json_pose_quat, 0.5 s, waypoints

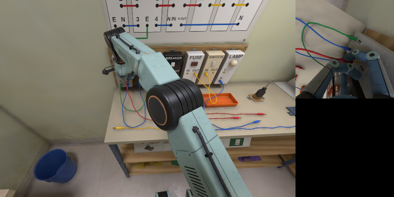R 625 293 124, 25 -2 -97, 96 -9 25, 18, tips 0 28 100, 10 2 129, -12 4 129. Base. Camera 75 205 535, 70 -4 -72, -6 -100 0
{"arm": {"position": [0.625, 0.293, 0.124], "rotation": [0.092, 0.734, 0.668, 0.086], "gripper": 0.018, "thumb": [0.000, 0.028, 0.100], "index": [0.010, 0.002, 0.129], "middle": [-0.012, 0.004, 0.129]}, "base": [0.000, 0.000, 0.000]}

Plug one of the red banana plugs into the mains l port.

{"arm": {"position": [0.641, 0.295, 0.124], "rotation": [0.141, 0.710, 0.676, 0.137], "gripper": 0.003, "thumb": [0.000, 0.028, 0.101], "index": [-0.005, 0.002, 0.119], "middle": [0.003, 0.002, 0.119]}}
